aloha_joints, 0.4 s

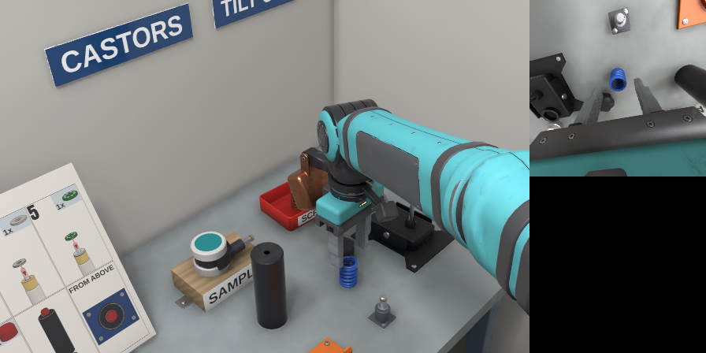R joints 37 5 103 0 72 -29, 571 -387 75, 0 0 -100, 14 99 0, 53. Camera 183 246 722, 55 -62 -56, -78 -63 -7
[0.649, 0.096, 1.789, 0.002, 1.252, -0.510, 0.48]

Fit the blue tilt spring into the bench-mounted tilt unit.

[0.647, 0.111, 1.826, 0.002, 1.202, -0.509, 0.42]
